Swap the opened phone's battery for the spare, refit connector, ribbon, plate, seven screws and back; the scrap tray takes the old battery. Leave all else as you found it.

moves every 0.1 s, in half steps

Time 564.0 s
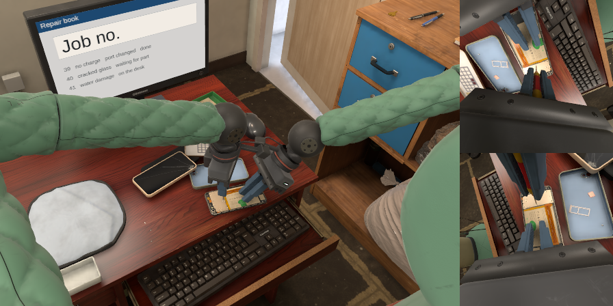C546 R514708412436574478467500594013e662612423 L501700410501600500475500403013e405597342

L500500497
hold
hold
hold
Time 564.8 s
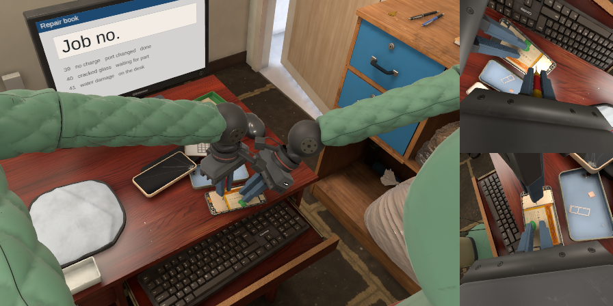C546 R514708412436574478467500594013e662612424 L501700410500600500423500436013e406595343

L498504499500614500500
L500504497500612500500e506502505
L500504497500612500500
L500504497500616500500e508500507
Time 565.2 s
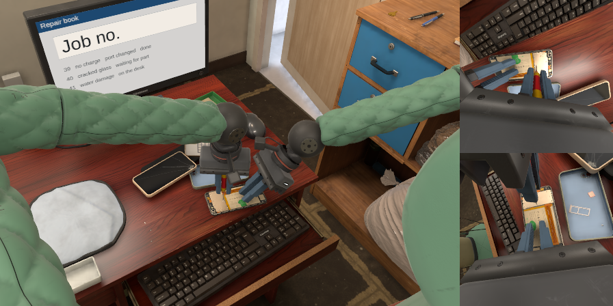C546 R514708412436574478467500594013e662612423 L501700410500600500401500513013e407593343

L498504499500616500500
L498504499500614500500e508502507
L497504497500616500500
L497504497500616500500e506502505
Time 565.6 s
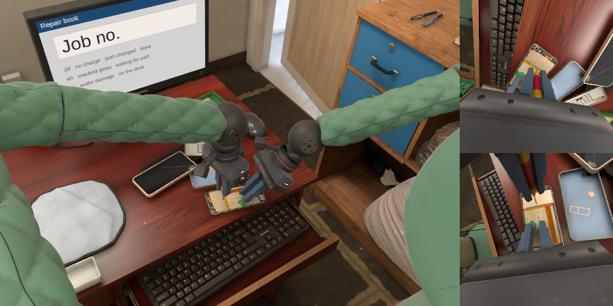C546 R514708412436574478467500594013e662612424 L501700410500600500435500576013e408592344

L497504497500592500500
L498504499502552501500
hold
hold
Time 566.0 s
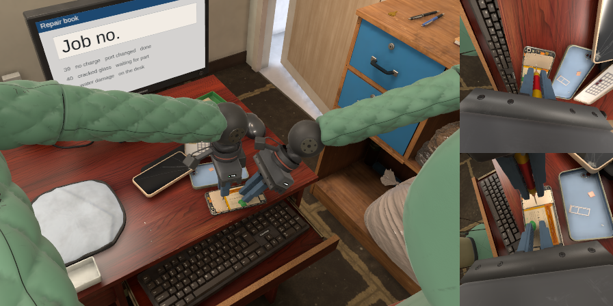C546 R514708412436574478467500594013e662612423 L501700410500600500472500596013e408591344

hold
L497504497500540500500e506502505
L497504497500582500500
L498504499500598500500e508504507
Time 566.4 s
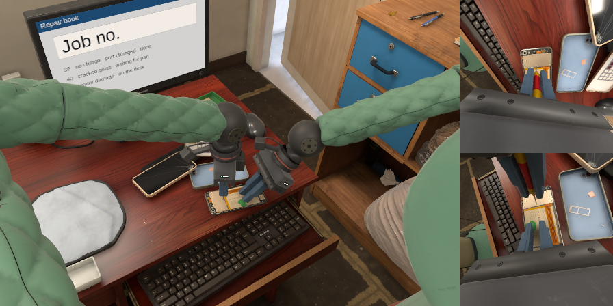C546 R514708412436574478467500594013e662612424 L501700410500600500509500600013e408590344

L498504499502600501500
L498504499502600501500e508506507
L498504499502596501500
L498504499500560500500
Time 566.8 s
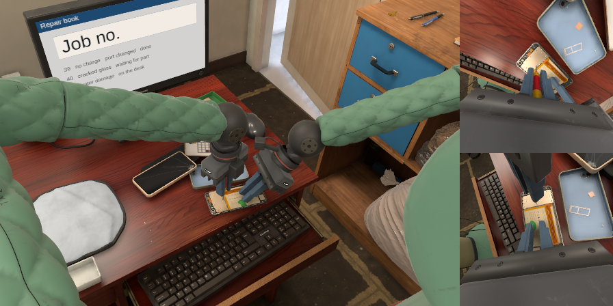C546 R514708412436574478467500594013e662612424 L501700410500600500565500576013e408589344

L498504499500524500500
hold
hold
L500504497503526500500e506504505
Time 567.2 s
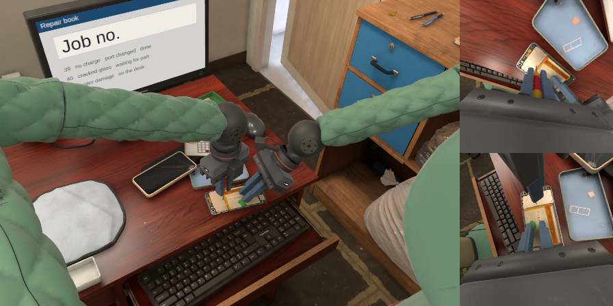C546 R514708412436574478467500594013e662612424 L501700410500600500573500568013e408590344

L500504497503550500500
L498504499500562500500
L498504499500558500500
L498504499500538500500e508504507
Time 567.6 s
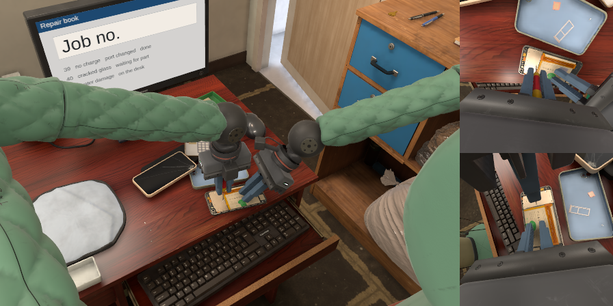C546 R514708412436574478467500594013e662612424 L501700410500600500594500533013e408589344

hold
L500504497502504501500
hold
hold
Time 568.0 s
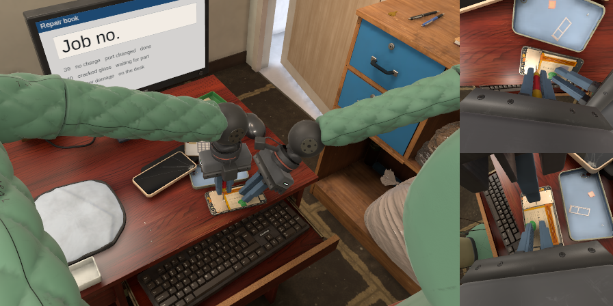C546 R514708412436574478467500594013e662612424 L501700410500600500595500530013e409588345

hold
L498504499500534500500
L498504499500568500500
L498504499500584500500e505512504
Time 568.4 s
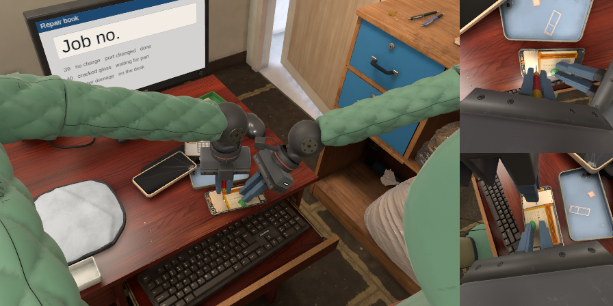C546 R514708412436574478467500594013e662612424 L501700410500600500600500500013e409588345

L500504497501580498500
L500504497500552500500
L500504497502520501500
hold
